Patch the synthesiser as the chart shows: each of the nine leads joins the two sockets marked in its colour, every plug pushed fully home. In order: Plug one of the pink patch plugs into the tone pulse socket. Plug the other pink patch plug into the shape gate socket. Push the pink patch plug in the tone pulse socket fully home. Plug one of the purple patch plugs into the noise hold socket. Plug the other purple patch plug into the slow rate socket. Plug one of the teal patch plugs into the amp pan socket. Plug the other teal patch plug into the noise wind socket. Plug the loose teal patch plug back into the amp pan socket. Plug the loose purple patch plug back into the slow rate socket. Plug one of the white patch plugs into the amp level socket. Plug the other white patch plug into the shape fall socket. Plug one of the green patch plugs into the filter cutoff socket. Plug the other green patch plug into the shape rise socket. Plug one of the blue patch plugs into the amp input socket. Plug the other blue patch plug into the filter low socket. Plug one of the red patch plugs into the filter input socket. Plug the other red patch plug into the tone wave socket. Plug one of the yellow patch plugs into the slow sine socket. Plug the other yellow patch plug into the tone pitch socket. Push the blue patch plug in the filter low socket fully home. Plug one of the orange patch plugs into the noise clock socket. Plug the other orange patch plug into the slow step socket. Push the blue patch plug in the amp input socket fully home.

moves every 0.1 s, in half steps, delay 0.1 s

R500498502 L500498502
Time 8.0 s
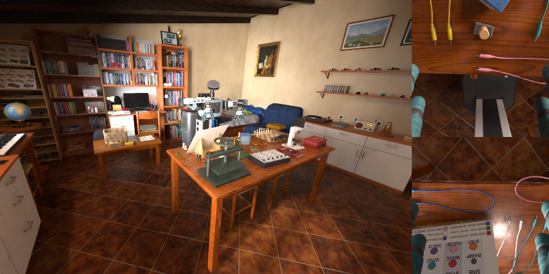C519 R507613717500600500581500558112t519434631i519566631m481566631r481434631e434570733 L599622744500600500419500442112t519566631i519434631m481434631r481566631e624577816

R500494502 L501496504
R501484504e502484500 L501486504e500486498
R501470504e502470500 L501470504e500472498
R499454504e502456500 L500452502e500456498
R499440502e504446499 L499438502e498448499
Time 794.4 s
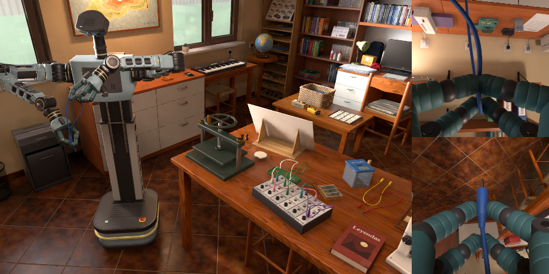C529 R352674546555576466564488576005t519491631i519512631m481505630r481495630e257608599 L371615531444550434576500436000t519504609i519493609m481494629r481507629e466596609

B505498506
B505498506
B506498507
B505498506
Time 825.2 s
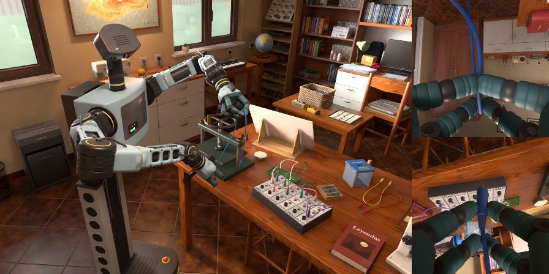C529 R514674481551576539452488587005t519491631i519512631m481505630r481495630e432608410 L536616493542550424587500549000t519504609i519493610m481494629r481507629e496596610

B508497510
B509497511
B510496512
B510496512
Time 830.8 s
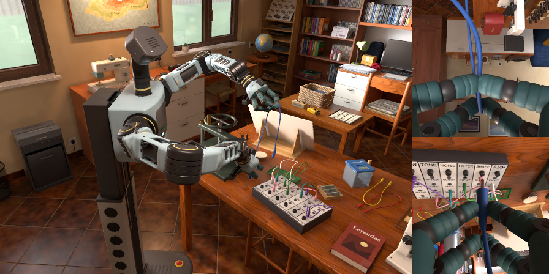C529 R550674493540576550432488572005t519492631i519513631m481505630r481495630e488608405 L567615511559550437573500569000t519504609i519493610m481494629r481507629e501596614

B502499503
hold
B501500502
B501500502
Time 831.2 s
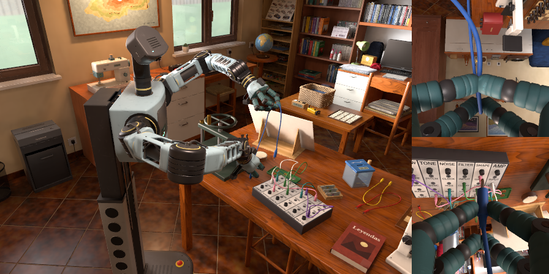C529 R551674494540576551431488572005t519492631i519513631m481505630r481495630e489608405 L568615512560550437572500569000t519504609i519493610m481494629r481507629e501596614

hold
hold
B505498506
B516493519
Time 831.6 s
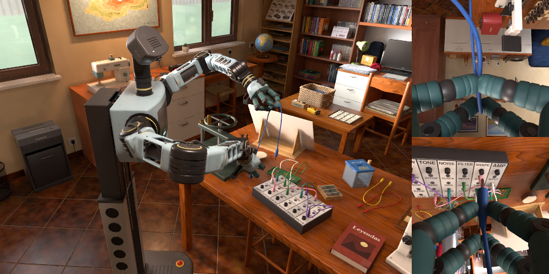C529 R552674494540576551431488571005t519492631i519513631m481505630r481495630e490608405 L569615512560550437572500569000t519504609i519493610m481494629r481507629e501596615

B528489535
B537487545
B539486546
B533488540
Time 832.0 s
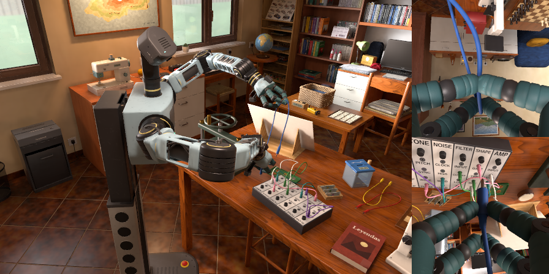C529 R565674502534576555424489564005t519492631i519513631m481505630r481495630e510608407 L581615522566550444564500577000t519504609i519493610m481494629r481507629e503596616

B522492527
hold
hold
hold
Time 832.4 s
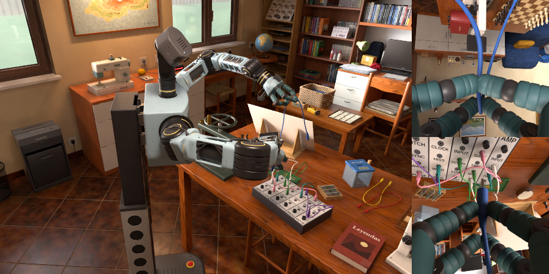C529 R575674508530576557420488559005t519492631i519513631m481505630r481495630e528608410 L589616529570550448559500581000t519504609i519493610m481494629r481507629e503596619

hold
hold
hold
hold
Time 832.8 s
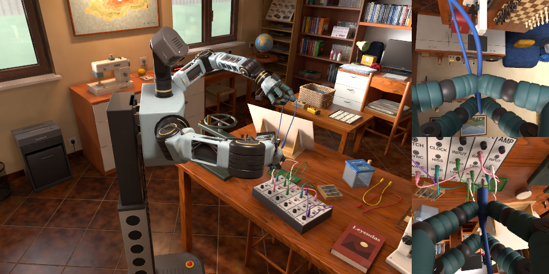C529 R574674508531576557420488559005t519492631i519513631m481505630r481495630e528608410 L588616529570550448559500580000t519504609i519493610m481494629r481507629e504596618

hold
hold
L496498500
B501497504
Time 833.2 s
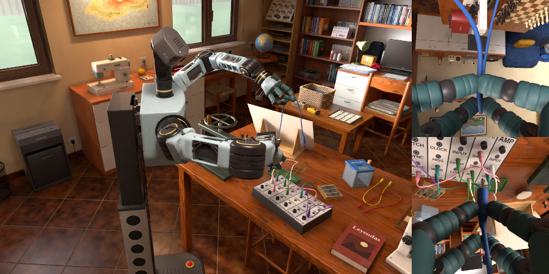C529 R573674508531576557420489559005t519492631i519513631m481505630r481495630e528608410 L587615529570550448559500580000t519504609i519493610m481494629r481507629e504596618

B506486516
B512472532
B518460546
B521454553
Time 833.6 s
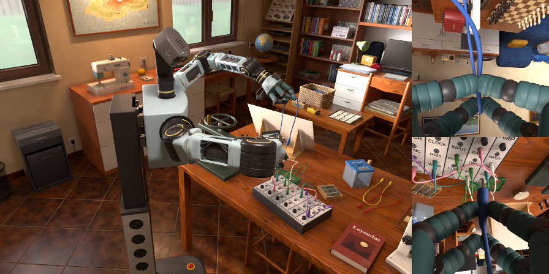C529 R577674510527577558416489554005t519492631i519513631m481505630r481495630e536608409 L590615532573549453554501584000t519504609i519493610m481494629r481507629e502596615

B520455551
B516464542
B510478526
hold
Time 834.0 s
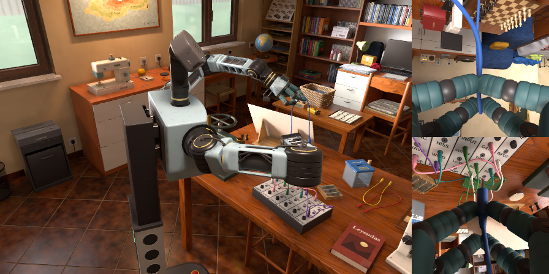C529 R589675509518576562410488542005t519492631i519513631m481505630r481495630e561608406 L599616532578550464542500591000t519504609i519493610m481494629r481507629e497596605

B500499501
B500500501
B501498503
B502496504
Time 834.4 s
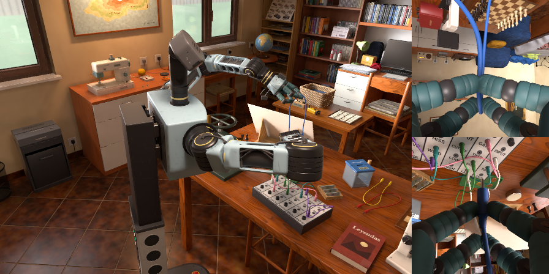C529 R587674512518576562409489541005t519492631i519513631m481505630r481495630e564608406 L596615535579549464541500591000t519504609i519493610m481494629r481507629e496596604

B502495505
B502494506
B502494507
B503493508
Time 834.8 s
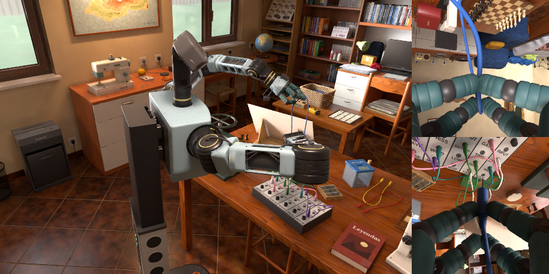C529 R590674511517576562409488539005t519492631i519513631m481505630r481495630e567608405 L599616534579550465540500592000t519504609i519493610m481494629r481507629e497596603

B503492509
B504491510
B504491510
B504491510
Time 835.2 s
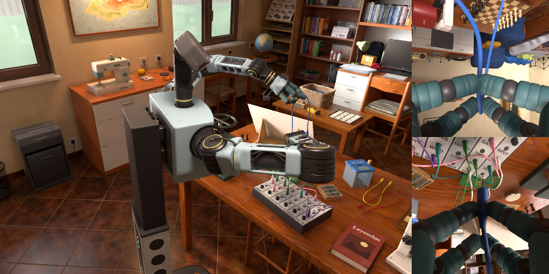C529 R591674512515576563408489537005t519492631i519513631m481505630r481495630e571608405 L600615535580550468537500593000t519504609i519493610m481494629r481507629e496596601

B504491511
B504490512
B504490512
B504490511
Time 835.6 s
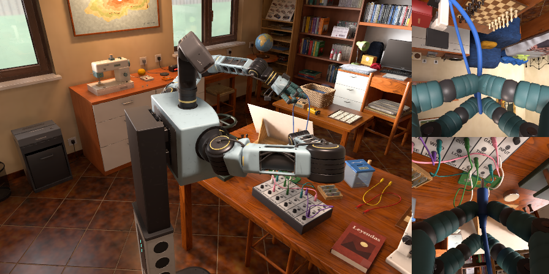C529 R593674513513576563407488534005t519492631i519513631m481505630r481495630e577608406 L601615536581550470534500594000t519504609i519493610m481494629r481507629e495596599

B504490511
B504490511
B504490511
B504490511
